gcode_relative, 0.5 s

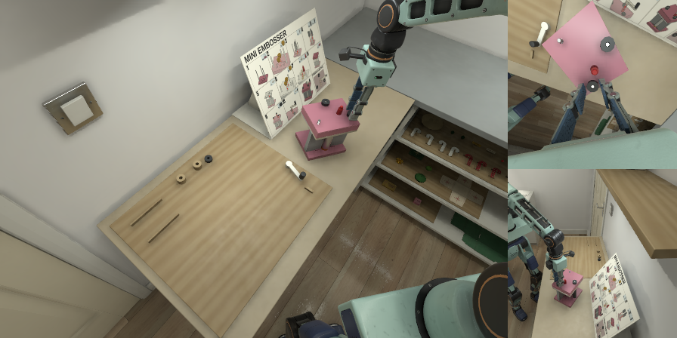R 605 -77 179, 0 0 -100, 98 -21 0, 33. Base. Camera 68 356 743, 54 -14 -83, -18 -98 4

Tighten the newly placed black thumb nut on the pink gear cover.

G91 G1 X0.7 Y0.4 Z-5.4 A0.1 B-0.1 C20.1 S0.2
